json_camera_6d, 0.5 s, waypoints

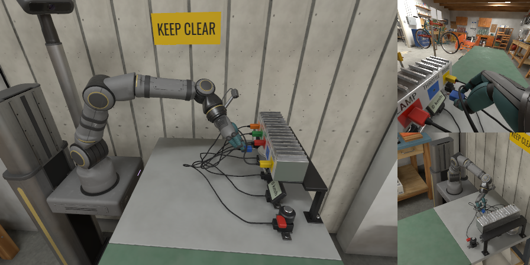R 136 44 638, 65 69 32, -10 49 -86, 5, tips 13 27 104, 13 53 105, 5 38 53. Base. Camera 536, -2 -87 -50
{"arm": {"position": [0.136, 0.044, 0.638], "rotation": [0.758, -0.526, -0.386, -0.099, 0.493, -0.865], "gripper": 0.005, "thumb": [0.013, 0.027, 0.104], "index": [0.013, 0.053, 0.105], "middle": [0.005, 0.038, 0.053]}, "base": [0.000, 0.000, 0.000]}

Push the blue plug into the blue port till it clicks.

{"arm": {"position": [0.162, 0.054, 0.639], "rotation": [0.754, -0.529, -0.388, -0.099, 0.492, -0.865], "gripper": 0.000, "thumb": [0.014, 0.039, 0.100], "index": [0.015, 0.042, 0.101], "middle": [0.005, 0.037, 0.053]}, "base": [0.000, 0.000, 0.000]}
